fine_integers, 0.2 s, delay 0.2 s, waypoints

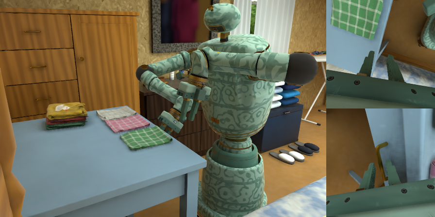R 489 -6 747, 67 0 -74, 74 -1 67, 25. L 484 198 915, 24 -8 -97, -97 0 -24, 29. Base. Camera 976 867 1204, -48 -82 -30, -86 51 -1
48933,-562,74674,18059,17843,6997,2475,48373,19804,91486,-21184,21410,-3469,2946,0,0,0

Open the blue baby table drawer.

49258,-552,74194,18128,17929,6916,2475,48409,19755,91472,-21154,21389,-3528,2946,-8,2,0
